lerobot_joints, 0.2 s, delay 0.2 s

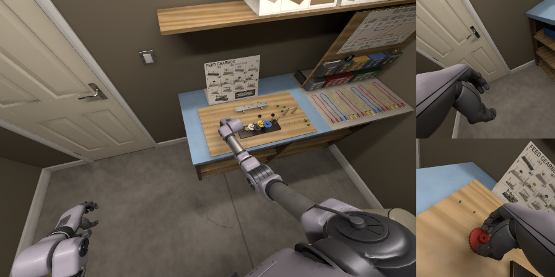R joints 26 9 53 -1 -43 14, 614 -379 36, 0 0 -100, 97 -26 0, 31, tips 15 23 124, 22 69 125, 5 70 125, -11 40 66, -27 37 59. L joints -9 36 122 26 -72 19, 441 389 206, 0 0 -100, -100 0 0, 44, tips 15 -18 124, 23 -76 126, 5 -76 125, -13 -76 122, -34 -77 109. Torso joints 797. Base. Head -29 62. Camera 216 -32 871, 41 -23 -88, -49 -87 0
{"right_j1.pos": 26.0, "right_j2.pos": 8.5, "right_j3.pos": 53.5, "right_j4.pos": -0.7, "right_j5.pos": -43.5, "right_j6.pos": 14.1, "right_grip.pos": 33, "right_thumb_x.pos": 15.4, "right_thumb_y.pos": 23.3, "right_thumb_z.pos": 124.4, "right_index_x.pos": 22.5, "right_index_y.pos": 69.5, "right_index_z.pos": 125.4, "right_middle_x.pos": 5.0, "right_middle_y.pos": 69.7, "right_middle_z.pos": 125.2, "right_ring_x.pos": -11.3, "right_ring_y.pos": 40.0, "right_ring_z.pos": 65.8, "right_little_x.pos": -27.0, "right_little_y.pos": 37.2, "right_little_z.pos": 59.4, "left_j1.pos": -8.6, "left_j2.pos": 36.3, "left_j3.pos": 122.1, "left_j4.pos": 25.6, "left_j5.pos": -72.2, "left_j6.pos": 19.2, "left_grip.pos": 46, "left_thumb_x.pos": 14.8, "left_thumb_y.pos": -17.5, "left_thumb_z.pos": 124.3, "left_index_x.pos": 23.1, "left_index_y.pos": -76.4, "left_index_z.pos": 125.6, "left_middle_x.pos": 5.0, "left_middle_y.pos": -76.0, "left_middle_z.pos": 125.1, "left_ring_x.pos": -13.4, "left_ring_y.pos": -76.2, "left_ring_z.pos": 121.7, "left_little_x.pos": -34.3, "left_little_y.pos": -76.9, "left_little_z.pos": 109.5, "t1.pos": 796.9, "forward.pos": 0.0, "left.pos": 0.0, "turn_left.pos": 0.0, "pan.pos": -29.3, "tilt.pos": 61.9}

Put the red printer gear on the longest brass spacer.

{"right_j1.pos": 25.9, "right_j2.pos": 8.5, "right_j3.pos": 53.3, "right_j4.pos": -0.7, "right_j5.pos": -43.3, "right_j6.pos": 14.1, "right_grip.pos": 28, "right_thumb_x.pos": 14.9, "right_thumb_y.pos": 25.8, "right_thumb_z.pos": 124.7, "right_index_x.pos": 22.3, "right_index_y.pos": 65.9, "right_index_z.pos": 125.9, "right_middle_x.pos": 5.0, "right_middle_y.pos": 66.4, "right_middle_z.pos": 125.8, "right_ring_x.pos": -11.3, "right_ring_y.pos": 40.0, "right_ring_z.pos": 66.8, "right_little_x.pos": -27.0, "right_little_y.pos": 38.2, "right_little_z.pos": 59.4, "left_j1.pos": -8.6, "left_j2.pos": 36.3, "left_j3.pos": 122.1, "left_j4.pos": 25.6, "left_j5.pos": -72.2, "left_j6.pos": 19.2, "left_grip.pos": 46, "left_thumb_x.pos": 14.4, "left_thumb_y.pos": -16.9, "left_thumb_z.pos": 124.1, "left_index_x.pos": 23.5, "left_index_y.pos": -76.4, "left_index_z.pos": 125.7, "left_middle_x.pos": 5.0, "left_middle_y.pos": -76.0, "left_middle_z.pos": 125.2, "left_ring_x.pos": -13.6, "left_ring_y.pos": -76.0, "left_ring_z.pos": 121.7, "left_little_x.pos": -34.7, "left_little_y.pos": -76.6, "left_little_z.pos": 109.5, "t1.pos": 796.9, "forward.pos": 0.0, "left.pos": 0.0, "turn_left.pos": 0.0, "pan.pos": -29.2, "tilt.pos": 61.8}
